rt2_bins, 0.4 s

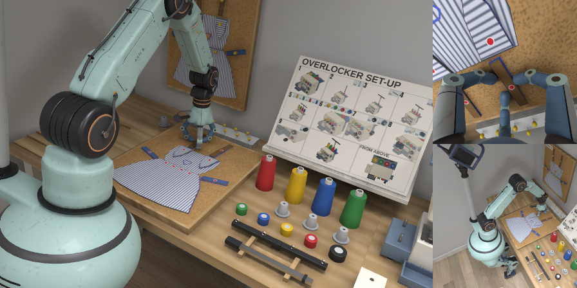R 492 19 0, -1 0 -100, 82 57 0, 31, tips 0 -24 133, 21 12 132, -20 12 133. Base. Camera -525 -574 668, 78 40 -49, 50 -86 9

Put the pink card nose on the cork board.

0 126 131 142 128 128 127 147 128 117 135 140 135 137 116 135 137 128 128 128
